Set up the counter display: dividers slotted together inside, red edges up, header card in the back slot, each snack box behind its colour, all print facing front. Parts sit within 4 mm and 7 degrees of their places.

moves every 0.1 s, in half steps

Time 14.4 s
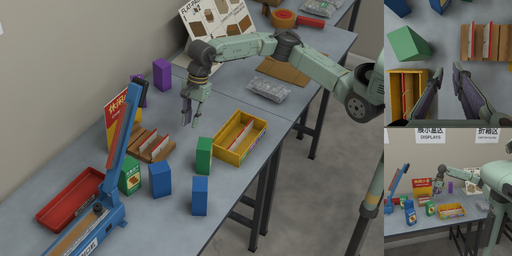C543 R501792576487597477416501554020e584756635

R398500487506500500500
R408506489506500500500
R441522494
R475534499
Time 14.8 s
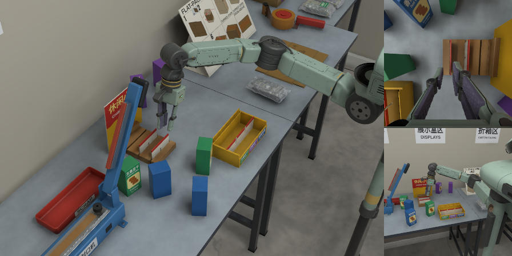C543 R483794573489597481416501554020e571754619

R493526502
hold
R500502500
R500502500
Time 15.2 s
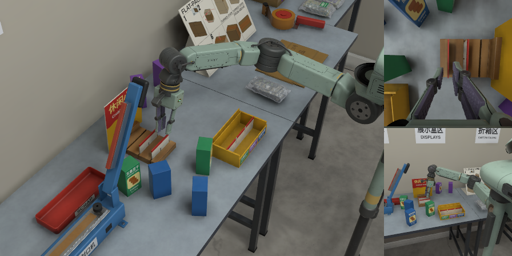C543 R482797573487597481416500554020e571755620

hold
hold
R501514502
R501530502501500498500
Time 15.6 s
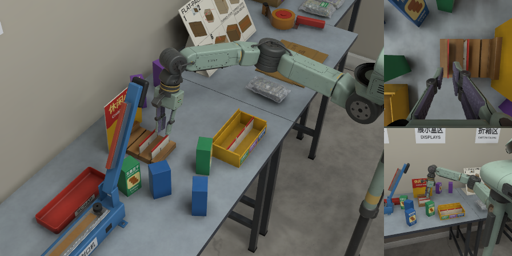C543 R482798574487597481416500554020e571756620

R499542502
R500542500
R500534500
R499522502
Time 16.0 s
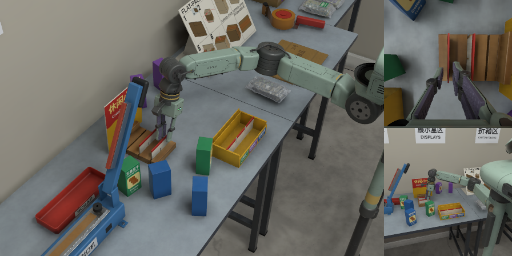C543 R482806574488598481416500554020e571760621

hold
R500502500
R500500500500500500480
hold
